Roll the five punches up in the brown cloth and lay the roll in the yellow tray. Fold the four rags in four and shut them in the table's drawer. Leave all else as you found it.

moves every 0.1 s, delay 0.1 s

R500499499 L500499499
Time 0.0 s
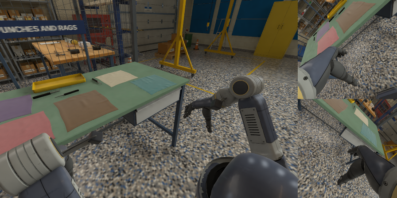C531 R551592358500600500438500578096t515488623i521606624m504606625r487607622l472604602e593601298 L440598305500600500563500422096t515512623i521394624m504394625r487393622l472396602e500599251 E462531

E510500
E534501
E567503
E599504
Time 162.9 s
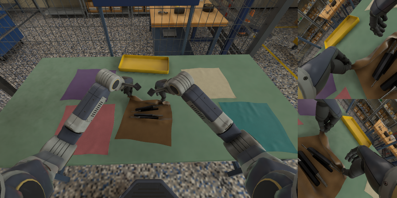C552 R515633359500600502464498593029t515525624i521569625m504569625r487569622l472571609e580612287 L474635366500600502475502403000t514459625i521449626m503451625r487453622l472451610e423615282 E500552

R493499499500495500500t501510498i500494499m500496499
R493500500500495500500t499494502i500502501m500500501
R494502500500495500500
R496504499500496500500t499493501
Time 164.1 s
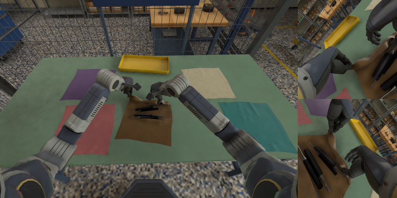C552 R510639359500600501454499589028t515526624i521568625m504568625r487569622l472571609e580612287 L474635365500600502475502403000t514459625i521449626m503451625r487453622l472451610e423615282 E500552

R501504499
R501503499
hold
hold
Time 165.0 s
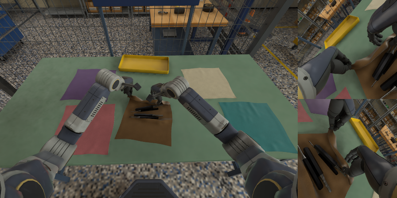C552 R511641359500600501454499589018t515530624i521563625m504564625r487564622l472566609e580613286 L474635366500600502475502403000t514459625i521449626m503451625r487453622l472451610e423615282 E500552

Ri500495500m500495500r500494500l500495500
Rt500503500i500495500m500495500r500494500l500495500
Rt500504500i500495500m500495500r500494499l500495500
Rt500504500i500495500m500495500r500494499l500495500
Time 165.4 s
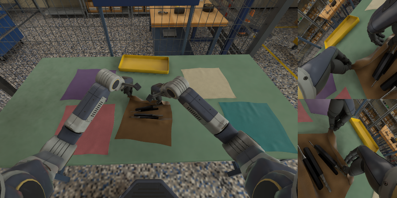C552 R511641359500600501454499589009t515534624i521557626m504558625r487556622l472560609e580613286 L474635366500600502475502403000t514459625i521449626m503451625r487453622l472451610e423615282 E500552

Rt500504500i500494500m500495500r500494500l500495500
Rt500504500i500494500m500494500r500495500l500495500
Rt500504500i500494499m500494500r500495500l500495500
Rt500505500i500494498m500494499r500496500l500495500
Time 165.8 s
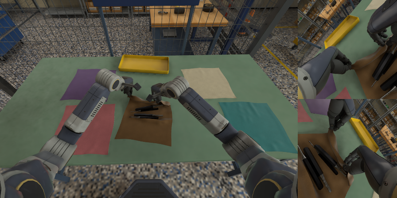C552 R511641359500600501454499589000t515537625i521551626m504551626r487550622l472554609e580613286 L474635366500600502475502403000t514459625i521449626m503451625r487453622l472451610e423615282 E500552

Rt500506500l500495500
Rm500497500
Rt501514495i499492497m501496498
Rt503526489i498485494m501492496
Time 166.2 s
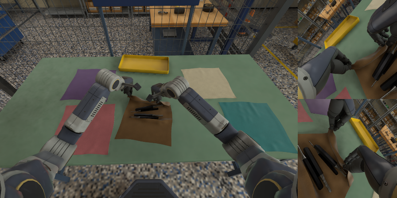C552 R511641359500600501454499589000t515538625i521551626m504548626r487547622l472549609e580613286 L474635366500600502475502403000t514459625i521449626m503451625r487453622l472451610e423615282 E500552

Rt504534483i498480491m501490494
hold
hold
hold
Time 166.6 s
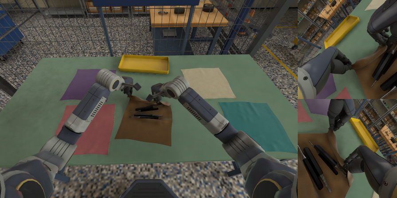C552 R511641359500600501454499589000t515540625i521550626m502547625r487547622l472549609e580613286 L474635366500600502475502403000t514459625i521449626m503451625r487453622l472451610e423615282 E500552

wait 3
Lm501507496
Lt504475489i499514494m501503498r500497500l499497500
Lt502494496i500498500m501492500r500490501l499489501
Lt501511499i500487499m500483501r500485501l499482500
Lt501516500i500486500m500485501r500484500l500483500
Lt500518501i500484499m500488500l501491499
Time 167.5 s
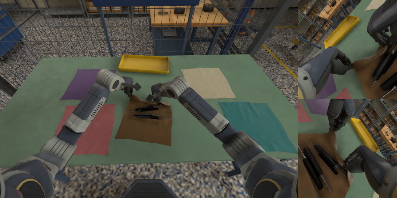C552 R511641359500600501454499589000t515540625i521550626m502547625r487547622l472549609e580613286 L474635366500600502475502403013t515466624i521439626m504437625r487439622l471434610e423615282 E500552

Lt500508501i500493500m500495500r500493499l501496499
Li500499499m500498500
Lt500499500i500502500
hold
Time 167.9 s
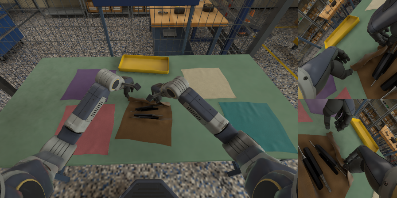C552 R511641359500600501454499589000t515540625i521550626m502547625r487547622l472549609e580613286 L474635366500600502475502403027t515474624i521432625m504432625r487432621l472430609e423615282 E500552

hold
R499497501 L499498499
R499493502 L497497500500501500500
R499490504 L495495501
R498488505 L494494502500501500500
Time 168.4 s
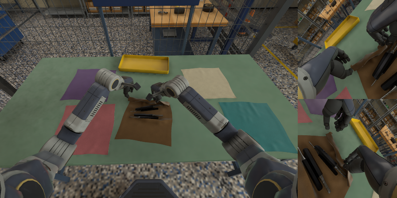C552 R510639360500600501454499589000t515540625i521550626m502547625r487547622l472549609e580611288 L473634366500600502474502404026t515474624i521433626m504432625r487432621l472430609e422615283 E500552

R498488506 L494494502500502500500
R498488506 L494494501
R499489507500502501500 L494494501500501500500
R499490508500503500500 L494493501500501500500e494495503
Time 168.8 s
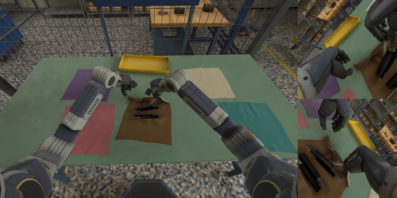C552 R509634363499600501455499589000t515540625i521550626m502547625r487547622l472549609e579609292 L471631367500600502472502404026t515474624i521433626m504432625r487432621l472430609e421614284 E500552

R499490509501506500500 L494494501500501500500
R500491510501508500500 L494494502500501500500
R500494508500507500500 L495495501500501500500
R500495507500506500500 L496496501
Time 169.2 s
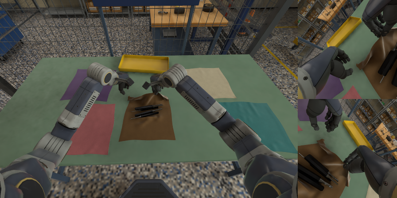C552 R509631367500600501464499593000t515540625i521550626m502547625r487547622l472549609e576606295 L468629368501600502470502405026t515474624i521433626m504432625r487432621l472430609e419612284 E500552

hold
hold
L501499498
hold
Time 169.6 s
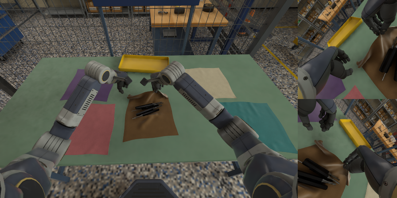C552 R509630368500600501467499594000t515540625i521550626m502547625r487547622l472549609e576605296 L467629368501600502470502405026t515474624i521433626m504432625r487432621l472430609e419612285 E500552

hold
hold
hold
hold
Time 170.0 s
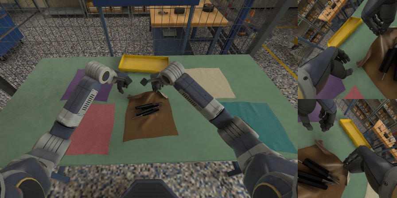C552 R509630368500600501467499594000t515540625i521550626m502547625r487547622l472549609e576605296 L468629368501600502470502405026t515474624i521433626m504432625r487432621l472430609e419612285 E500552

hold
hold
hold
hold
hold
